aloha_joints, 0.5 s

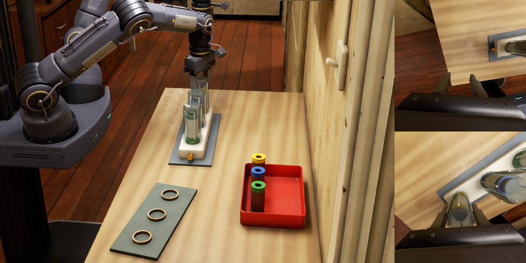R joints -26 62 25 68 -39 72 -92, 479 128 129, 0 0 -100, -47 -88 0, 55. L joints 4 18 -9 90 -18 68 -22, 457 352 212, 0 0 -100, -26 -96 0, 46. Torso joints 481. Base. Camera 700 -1549 839, -12 88 -46, 99 13 -1
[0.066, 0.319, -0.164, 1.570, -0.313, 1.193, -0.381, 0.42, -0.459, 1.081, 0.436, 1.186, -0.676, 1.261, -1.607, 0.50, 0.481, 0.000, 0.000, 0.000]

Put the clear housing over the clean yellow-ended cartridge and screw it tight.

[0.065, 0.318, -0.164, 1.571, -0.314, 1.193, -0.380, 0.42, -0.574, 1.046, 0.211, 1.192, -0.484, 1.193, -0.599, 0.41, 0.481, 0.000, 0.000, 0.000]
